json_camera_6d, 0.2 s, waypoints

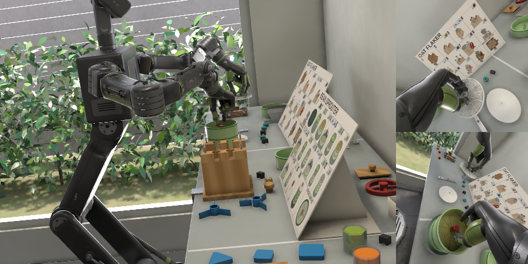R 81 -43 1828, 12 96 26, 54 -29 79, 17, tips 15 25 125, 15 69 125, 6 43 74, -10 41 66, -21 40 59. L 162 -157 2057, 12 96 26, -98 6 20, 10, tips 14 -33 124, 24 -58 126, 6 -58 125, -10 -43 56, -22 -41 51. Base. Camera 583, -13 -96 -26
{"right": {"position": [0.081, -0.043, 1.828], "rotation": [-0.831, -0.044, 0.554, 0.542, -0.286, 0.790], "gripper": 0.017, "thumb": [0.015, 0.025, 0.125], "index": [0.015, 0.069, 0.125], "middle": [0.006, 0.043, 0.074], "ring": [-0.010, 0.041, 0.066], "little": [-0.021, 0.040, 0.059]}, "left": {"position": [0.162, -0.157, 2.057], "rotation": [-0.176, 0.277, -0.944, -0.978, 0.063, 0.201], "gripper": 0.010, "thumb": [0.014, -0.033, 0.124], "index": [0.024, -0.058, 0.126], "middle": [0.006, -0.058, 0.125], "ring": [-0.010, -0.043, 0.056], "little": [-0.022, -0.041, 0.051]}, "base": [0.000, 0.000, 0.000]}

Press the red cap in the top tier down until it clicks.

{"right": {"position": [0.081, -0.043, 1.828], "rotation": [-0.831, -0.044, 0.554, 0.542, -0.286, 0.790], "gripper": 0.016, "thumb": [0.015, 0.024, 0.125], "index": [0.015, 0.069, 0.125], "middle": [0.006, 0.044, 0.074], "ring": [-0.010, 0.041, 0.066], "little": [-0.022, 0.040, 0.059]}, "left": {"position": [0.145, -0.150, 2.008], "rotation": [-0.210, 0.280, -0.937, -0.971, 0.052, 0.233], "gripper": 0.000, "thumb": [0.017, -0.044, 0.121], "index": [0.022, -0.051, 0.123], "middle": [0.006, -0.052, 0.122], "ring": [-0.010, -0.042, 0.056], "little": [-0.021, -0.041, 0.051]}, "base": [0.000, 0.000, 0.000]}
